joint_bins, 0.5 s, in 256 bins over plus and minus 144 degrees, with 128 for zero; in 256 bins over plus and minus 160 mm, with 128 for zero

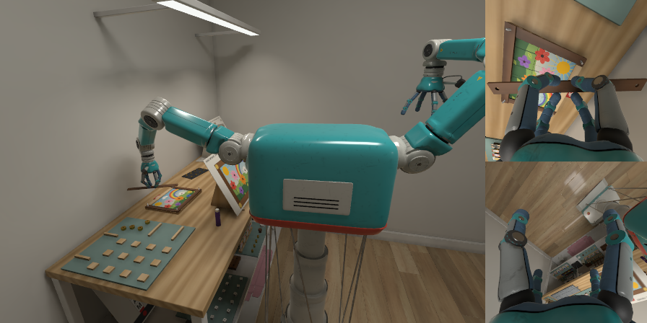R joints 18 146 1 107 -31 93 105, 279 -395 465, 0 0 -100, 0 100 0, 126, tips 0 -73 123, 72 0 123, 0 72 123, -72 0 123. L joints 2 117 -58 78 -40 51 108, 189 755 124, -1 0 -100, -89 45 0, 27, tips 0 20 122, 21 0 122, 0 -21 123, -20 0 122. Torso joints 521. Base. Camera -814 41 654, 91 23 -35, 23 -97 -4

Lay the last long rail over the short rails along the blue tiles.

128 128 128 128 128 128 128 255 128 128 128 128 128 128 128 128 128 128 128 128 131 126 128 128 124 129 89 25 128 128 128 128 128 128 128 128 128 128 128 128 128 128 128 128
